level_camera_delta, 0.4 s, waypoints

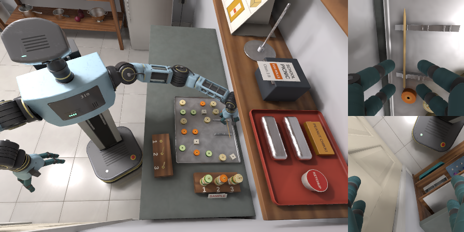R -441 752 148, 0 100 0, 58 0 81, 112, tips 19 -66 131, 19 66 131, -19 66 131, -19 -66 131. L 412 940 510, 24 97 0, -97 24 -3, 28, tips 19 22 131, 19 -22 131, -19 -22 131, -19 22 131. Base. Camera 1027, 7 87 48, 100 -8 0

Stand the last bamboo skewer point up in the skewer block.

R499501497500500500500i500500500m500500500r500500500 L500500497500500500499i500500500m500500500r500500500 B508494501
